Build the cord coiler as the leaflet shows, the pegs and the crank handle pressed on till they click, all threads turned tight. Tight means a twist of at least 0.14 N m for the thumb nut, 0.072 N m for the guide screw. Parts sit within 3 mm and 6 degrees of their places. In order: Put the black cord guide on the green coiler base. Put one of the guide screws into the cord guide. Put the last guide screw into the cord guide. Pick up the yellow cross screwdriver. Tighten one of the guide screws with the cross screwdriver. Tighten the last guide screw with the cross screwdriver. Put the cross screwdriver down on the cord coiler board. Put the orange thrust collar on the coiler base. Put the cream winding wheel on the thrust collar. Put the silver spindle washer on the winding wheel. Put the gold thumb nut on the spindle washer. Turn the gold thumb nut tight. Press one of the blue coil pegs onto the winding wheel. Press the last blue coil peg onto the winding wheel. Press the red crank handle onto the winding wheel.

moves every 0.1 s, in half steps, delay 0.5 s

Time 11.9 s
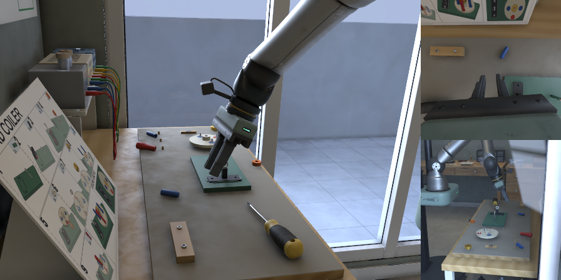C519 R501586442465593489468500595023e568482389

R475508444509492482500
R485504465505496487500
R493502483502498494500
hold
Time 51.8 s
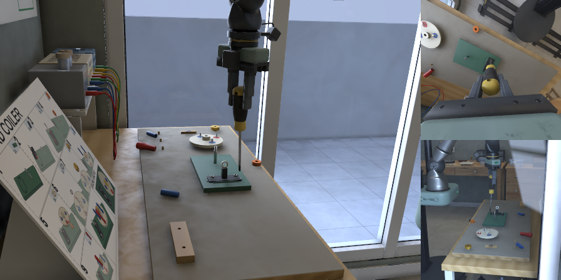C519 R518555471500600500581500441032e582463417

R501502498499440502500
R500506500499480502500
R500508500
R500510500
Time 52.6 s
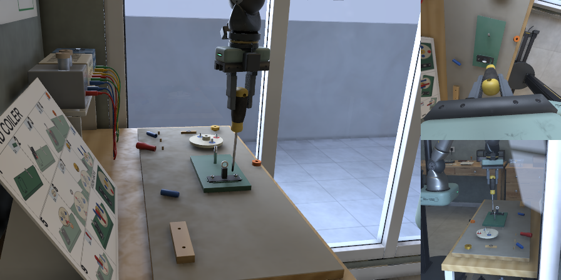C519 R518557471500600500589500546032e586461424

R500500500500592500500e487508478
R500500500501606498500
R500498500501608498500
R501500503500608500500e483510475
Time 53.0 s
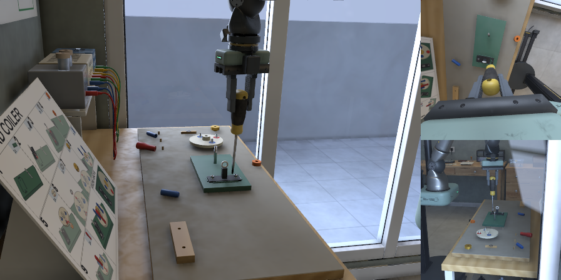C519 R518558471500600500589500546032e586461424

R502500501500606500500
R500500500500606500500
R499500502500608500500e481516470
R502500501500608500500
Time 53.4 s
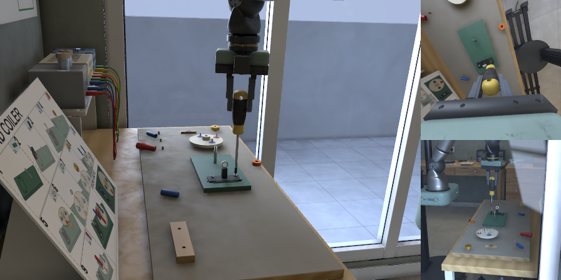C519 R518557471500600500596500471032e583463420

R501500498500606500500
R502500501500608500500e476520466
R500500500500608500500
R501500498500606500500
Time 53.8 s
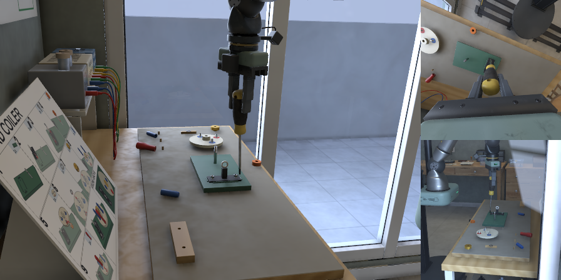C519 R518558471500600500542500409032e579465413

R502500501500608500500e475530468
R500500500500608500500
R501500498500606500500e472536466
R500500500500608500500
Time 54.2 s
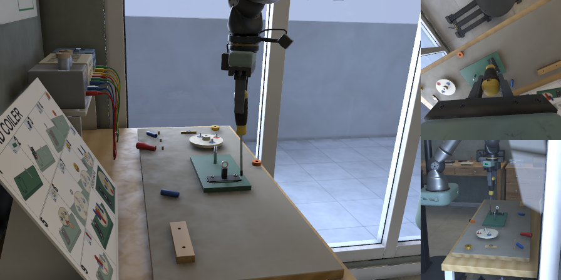C519 R518558471500600500461500408032e575470406

R499500497500608500500
R500500500500606500500e473538473
R500500500500608500500
R498502499500608500500
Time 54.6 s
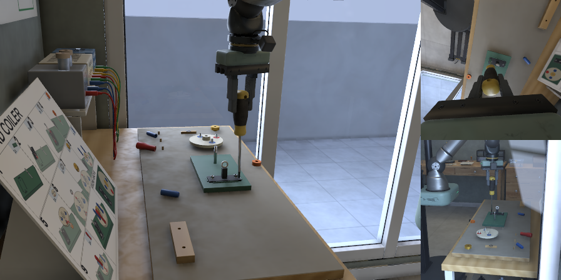C519 R518557471500600500406500467032e569477399

R500500500500606500500e475544480
R500500500500608500500
R498500499500608500500
R500498500500608500500e479540488
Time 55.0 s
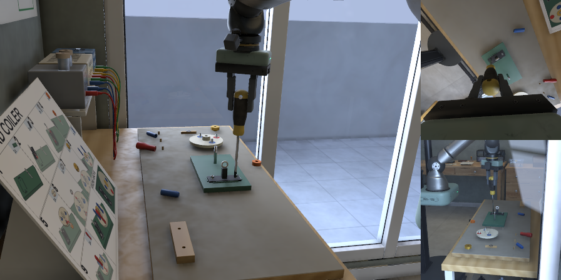C519 R518558470500600500412500548032e563485393

R500500500500608500500
R500502500500608500500e480542491
R499500502500606500500
R497500501500606500500e482538496
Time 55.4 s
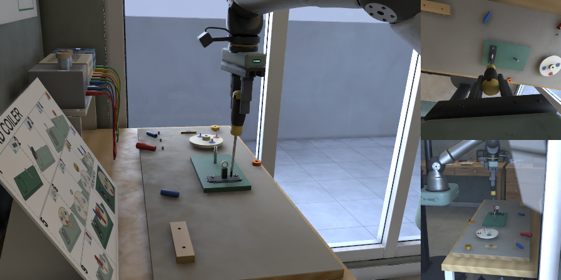C519 R518558470500600500477500597032e558494389

R499500502500600500500
R502500501500562500500
hold
R500500500500502500500
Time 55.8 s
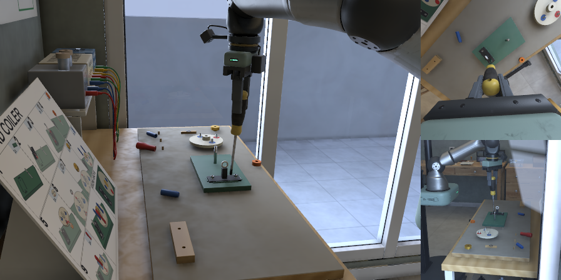C519 R518558470500600500557500582032e553503387

hold
R500498500
R500492500500496500500
R500488500500482500500
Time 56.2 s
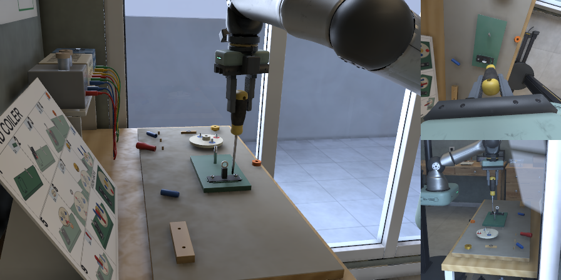C519 R518558470500600500588500547032e552507387

R500492500500446500500e508482503
R501498498500412500500e512474502
R501500498500396500500
R503498499500394500500e518464504
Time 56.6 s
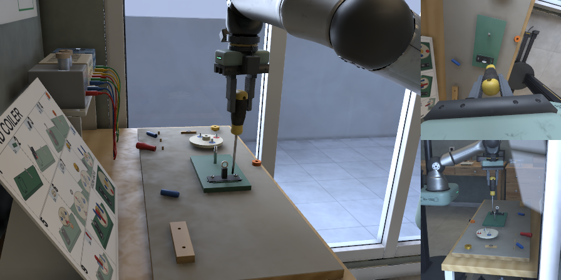C519 R518557470500600500588500548032e552507387

R502498501500394500500
R500500500500394500500e520462509
R500498500500394500500
R501498498500394500500e521460512
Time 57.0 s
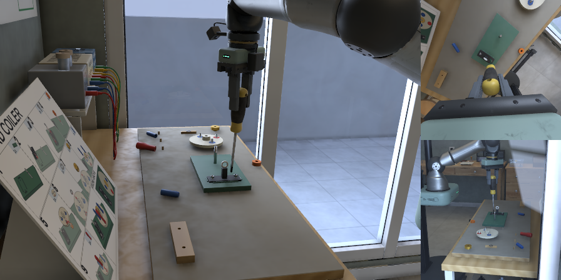C519 R518556470500600500546500589032e554501388

R502498501500392500500
R502500501500392500500e524460517
R502500501500394500500
R500500500500394500500e525462524
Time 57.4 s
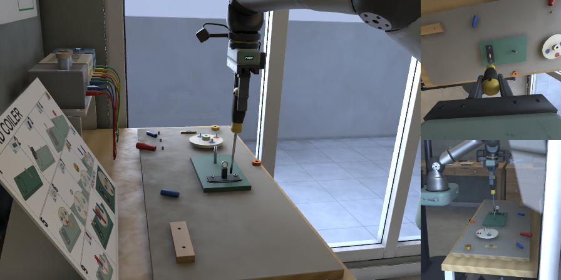C519 R518556470500600500466500594032e559492390

R500498500500394500500
R500498500500394500500e526464528
R500498500500394500500
R499500502500392500500e525468532
